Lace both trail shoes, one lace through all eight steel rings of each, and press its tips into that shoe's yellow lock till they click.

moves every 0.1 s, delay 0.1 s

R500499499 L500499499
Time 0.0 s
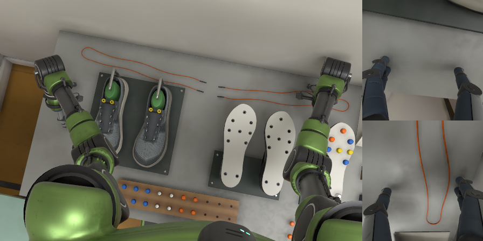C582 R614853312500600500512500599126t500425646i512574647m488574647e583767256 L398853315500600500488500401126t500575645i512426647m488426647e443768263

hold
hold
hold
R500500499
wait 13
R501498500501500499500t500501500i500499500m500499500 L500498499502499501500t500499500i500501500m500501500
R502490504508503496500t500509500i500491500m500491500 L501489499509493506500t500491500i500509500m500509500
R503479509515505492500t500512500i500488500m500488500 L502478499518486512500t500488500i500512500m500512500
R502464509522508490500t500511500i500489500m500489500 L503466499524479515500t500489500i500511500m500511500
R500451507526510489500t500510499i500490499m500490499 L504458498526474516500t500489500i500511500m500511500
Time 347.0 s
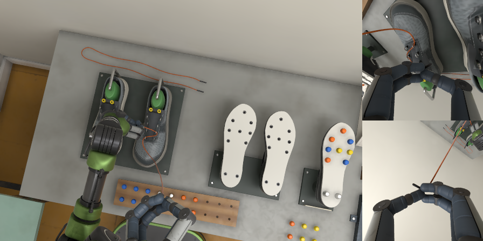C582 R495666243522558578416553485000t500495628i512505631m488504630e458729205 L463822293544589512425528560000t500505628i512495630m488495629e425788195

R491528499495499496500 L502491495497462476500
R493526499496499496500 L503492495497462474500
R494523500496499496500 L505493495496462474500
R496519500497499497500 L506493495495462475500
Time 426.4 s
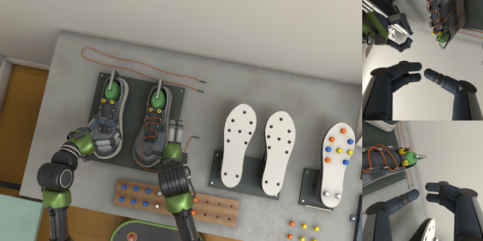C582 R495815292498539592506408539011t500485630i512513631m488513631e518791165 L452797288585528545447540575003t500511629i512490631m488491631e415794166

R507508496500466471500 L491488491503504510500
R506508496499466471500 L491487491502504510500
R506507497498466472500 L491487491503503510500
R506507497497465472500 L491488491503503510500
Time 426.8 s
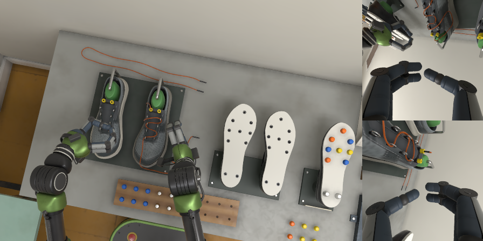C582 R497818291475544587460414532011t500485630i512513631m488513631e519791164 L449793285583537542446532578003t500511629i512490631m488491631e415794166

R506507497497465472500 L491488490503503511500
R506507497496465472500 L491488490503504511500
R506506498495466472500 L491488491503504510500
R505505498494466472500 L491488491503504510500
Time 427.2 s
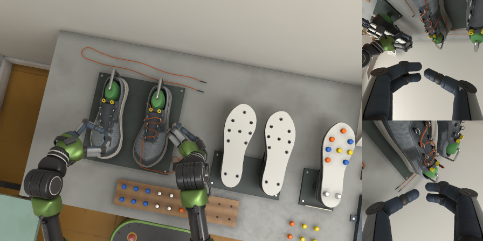C582 R498821290459558570425435510011t500485630i512513631m488513631e520791168 L445790282579546540446522581003t500511629i512490631m488491631e415794166

R505506498493466472500 L491488491503503510500
R504505498492466472500 L491488491503503510500
R504506498491466473500 L492488491502503510500
R504505499490466473500 L492489491502503509500
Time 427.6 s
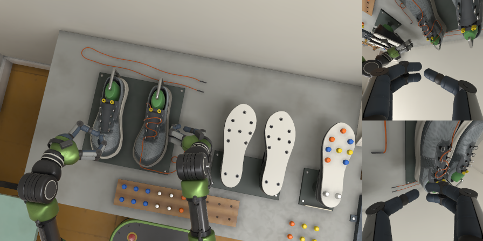C582 R500824289457577547410462480011t500485630i512513631m488513631e519788175 L442786279575554539447513584003t500511629i512490631m488491631e415794167

R504506499488466473500 L493490492502503509500
R503506499487466474500 L493491493502503508500
R503509498485467475500 L494492494502503507500
R507519498483473475500 L495492494502503506500
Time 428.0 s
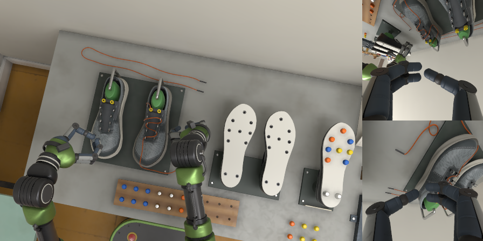C582 R501827289471594520416485448011t500485630i512513631m488513631e517785184 L440783277570561537449506586003t500511629i512490631m488491631e415794168

R511530497482482477500 L496493494502502505500
R515540496486499483500 L497495495501501504500
R517544495492514491500 L499497497
R516541494497521497500
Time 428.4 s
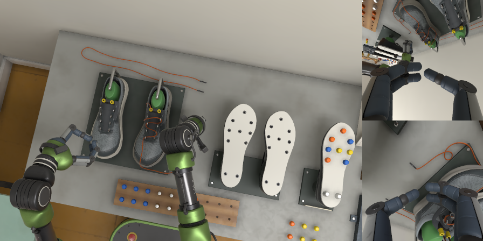C582 R506839288491600501418493443011t500485630i512513631m488513631e514780192 L438782276568564537450503587003t500511629i512490631m488491631e415794168

R514533495500520499500
R509519497500513500500
R504509498
hold
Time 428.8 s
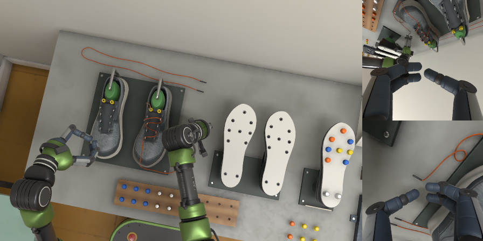C582 R510848287492600501409493459011t500485630i512513631m488513631e514779194 L438782276567564537450502587003t500511629i512490631m488491631e415794168

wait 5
L501499498
hold
hold
R500506499501501500500
R500514499
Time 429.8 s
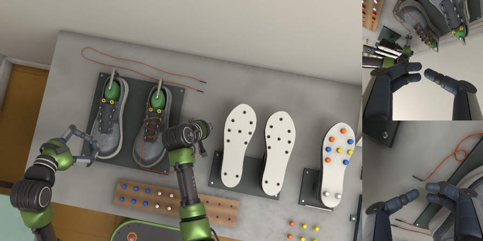C582 R509848287492600501409493459011t500485630i512513631m488513631e514779194 L439782276568564537450503587003t500511629i512490631m488491631e415794168

R499520499
R499521499
R499518499
R500515499
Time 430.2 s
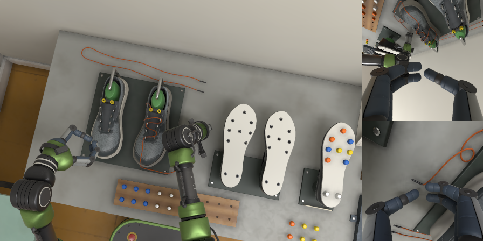C582 R509855287492600502409493460011t500485630i512513631m488513631e513778196 L439782276568564537450503587003t500511629i512490631m488491631e415794168

R500509499
hold
hold
hold
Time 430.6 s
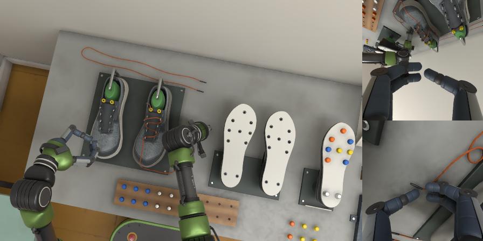C582 R509858287492600502409493460011t500486629i512513631m488513631e513777197 L439782276568564537450503587003t500511629i512490631m488491631e415794168

hold
R500500498
R500500497
hold
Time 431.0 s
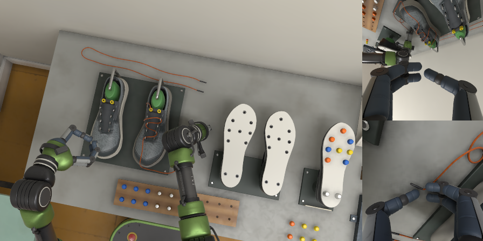C582 R509858287492600502409493460011t500486629i512513631m488513631e513777196 L439782276568564537450503587003t500511629i512490631m488491631e415794168

Rt500505500i500494499m500495499
hold
Ri500495500m500495500
Rt500505500i500495500m500495500
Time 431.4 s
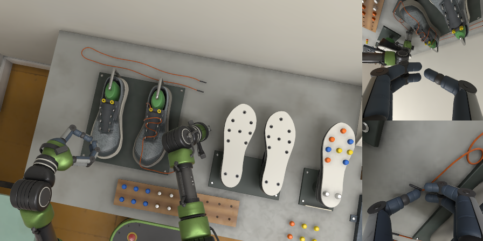C582 R509858286492600502409493460002t500490629i512509630m488509630e513777196 L439782276568564537450503587003t500511629i512490631m488491631e415794168

Rt500504500i500495500m500495500
Rt500504500i500495500m500495500
R501500499t500504500i500495500m500495500
Rt500501499i500499499m500500499
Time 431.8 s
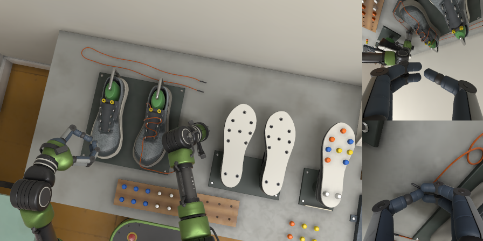C582 R509858286492600502409493460000t500494629i512505631m488505631e513777196 L439782276568564537450503587003t500511629i512490631m488491631e415794168

Rt500502498i500498498m500499499
R500500499t500502499m500499499
Rt500505498i500496498m500496499
Ri500496498
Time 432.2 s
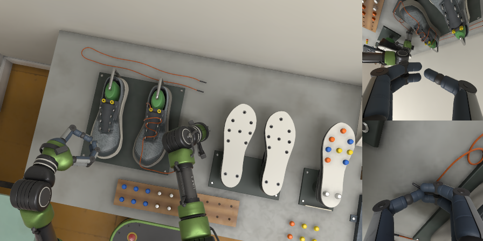C582 R509858286492600502409493460000t500495629i512505631m488504630e513777196 L439782276568564537450503587003t500511629i512490631m488491631e415794168

Rt500503499m500497499
hold
hold
R500490499501502500500 L500501500
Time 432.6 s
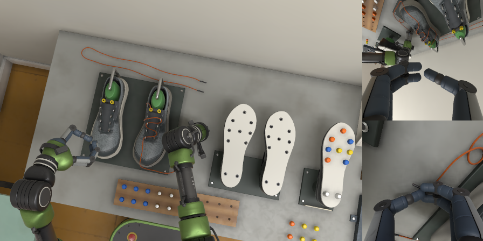C582 R509858286492600502409493460000t500496629i512505631m488503631e513777196 L439782276568564537450503587003t500511629i512490631m488491631e415794168

R500481499503504502500 L500502501
R500473498508511506500 L500504501
R499473497512519511500 L500503501499499500500
R499477495515525514500 L499504501
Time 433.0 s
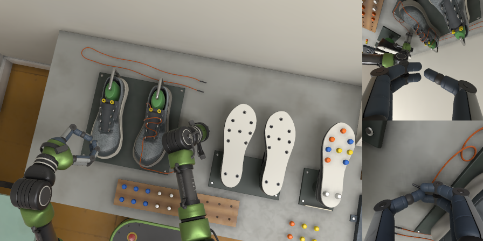C582 R509852286488599508406492466000t500496629i512505631m488503631e515781191 L438783276568564537450503587003t500511629i512490631m488491631e415794168

R498481496516527515500 L499503501
R499485496516528516500 L499504502499499499500
R498486497515529516500 L499504502
R498486497513530517500 L499505502
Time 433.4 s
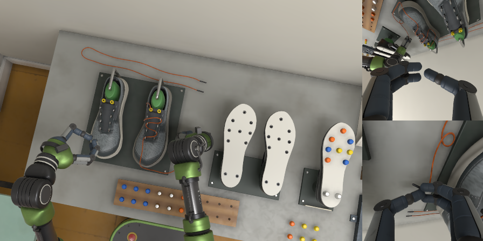C582 R508846286477592532403478495000t500496629i512505631m488503631e517786181 L438784277567564537449504586003t500511629i512490631m488491631e415794168

R497486497512530517500 L499505502499499500500
R497486497511530517500 L499505502
R496486497510530517500 L499505502498499500500
R495485497509530517500 L499505502
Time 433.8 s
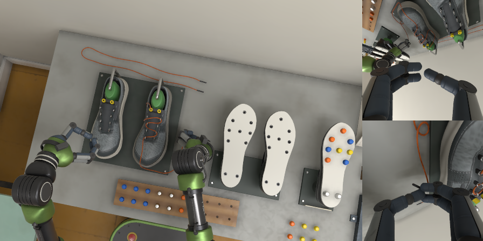C582 R507841286475581553413457524000t500496629i512505631m488503631e519789174 L438786278567564537448505585003t500511629i512490631m488491631e415794169

R495485497508530517500 L499506502498499499500
R495485497507531517500 L499506503
R496484498507531517500 L499507503499499499500
R496484498506532517500 L498507503499498500500
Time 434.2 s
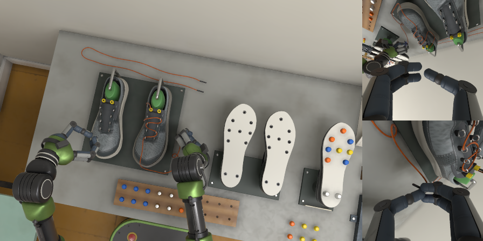C582 R505836285482571568437438547000t500496629i512505631m488503631e519790170 L437788279568564536448508585003t500511629i512490631m488491631e414794169

R495483498505532517500 L498507503498498500500
R494482498503532517500 L498507504
R494481498502532517500 L499507504498499499500
R495478498501532517500 L498508504
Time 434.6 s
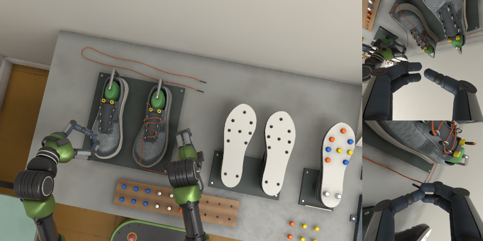C582 R504830285496565576472426561000t500496629i512505631m488503631e518790169 L436791281567565536446509584003t500511629i512490631m488491631e414794170

R495474497502531517500 L498508504498498499500
R495468496503531518500 L498508504
R495463494505530519500 L498508504498498499500
R496451491509527520500 L498509504
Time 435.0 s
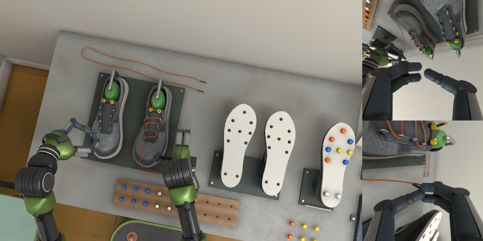C582 R502821284512564576511423563000t500496629i512505631m488503631e517790171 L436794283567565536445512583003t500511629i512490631m488491631e414794171

R497440488513524519500 L498509505498498499500
R498431485517519518500 L498509505498498500500
R499426483520514516500 L498509505498498500500
R499424482522511515500 L498510504498498500500
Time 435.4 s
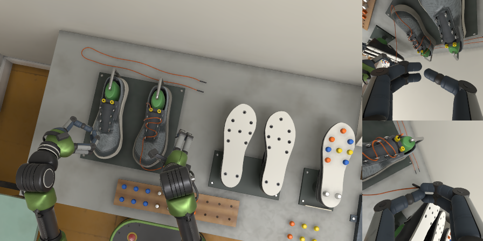C582 R501800281519556581544421543000t500496629i512505631m488503631e518791166 L435798285567565535443515581003t500511629i512490631m488491631e414793172

R499422482522510514500 L498510504498498499500
R494423483522509514500 L498510505498498499500
R488424484521507515500 L498510505498498499500
R475429486519504516500 L498509505498499500500
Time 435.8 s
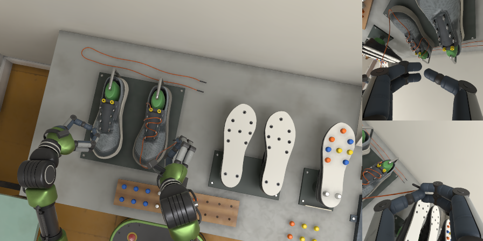C582 R500773275521537590562423517000t500496629i512505631m488503631e518792162 L434801287567565535442517579003t500511629i512490631m488491631e414793173

R464434488517501516500 L498509505498499500500
R451441490514498516500 L498508505498499500500
R443447492512495516500 L498508504498498499500
R439451493509493516500 L498508504498498499500
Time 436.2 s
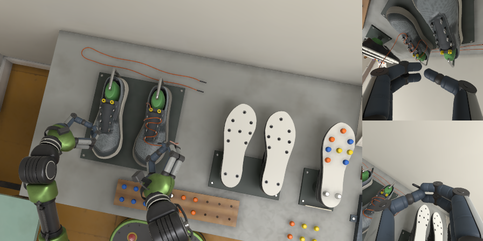C582 R487751271516524596576435503000t500496629i512505631m488503631e513790167 L433805289567566534441519578003t500511629i512490631m488491631e414793175

R437454494507493517500 L499508503
R435462496503493518500 L499507503498499499500
R435476499499495518500 L499507503
R448508504492499514500 L499506503498498500500
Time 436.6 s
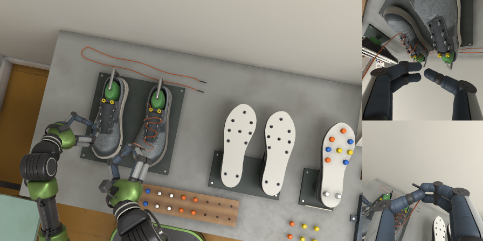C582 R465736270505520598587452505000t500496629i512505631m488503631e503786175 L433808290567566534440522577003t500511629i512490631m488491631e414793176

R465539509485503510500 L499507503
R483564512481506506500 L499506503499498500500
R493573514480507504500 L500505503499499499500
R498576514479508502500 L500505503499499499500
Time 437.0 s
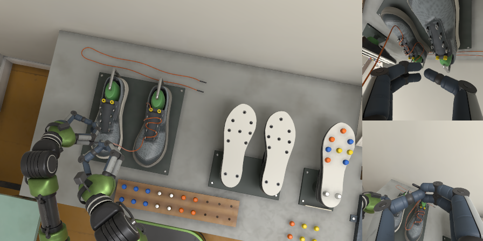C582 R452749273506537593593463509000t500496629i512505631m488503631e501786175 L432810292567566534438524575003t500511629i512490631m488491631e414793177

R499577513479508501500 L499505503
R499576510479508501500 L499505502499499500500
R500571507481508501500 L499505502499499500500
R501549504487506501500
